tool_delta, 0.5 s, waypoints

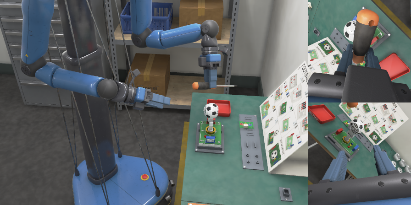R 12 816 1089, 91 40 12, 38 -70 -61, 57. L 207 817 1206, 1 87 -50, -35 47 81, 29. Base. Camera 1045, -2 60 80, 100 3 0

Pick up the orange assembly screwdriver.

R582490569480522533497 L510486500504501519471 B500500500
